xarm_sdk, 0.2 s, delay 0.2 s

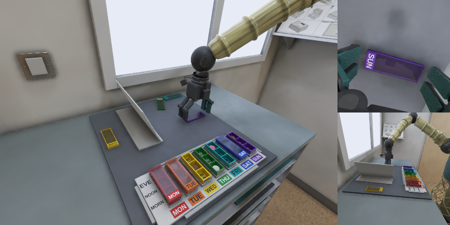R 720 -301 28, 0 0 -100, -31 -95 0, 112. Base. Camera 447 229 398, 52 -67 -53, -77 -64 4
arm.set_servo_cartesian([720.2, -300.5, 27.9, -179.8, -0.1, -18.2])
arm.set_gripper_position(847)
base.move(0.0, 0.0, 0.0)

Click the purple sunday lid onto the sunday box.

arm.set_servo_cartesian([720.4, -301.0, 17.5, -179.7, -0.1, -18.2])
arm.set_gripper_position(850)
base.move(-0.1, 0.0, 0.0)
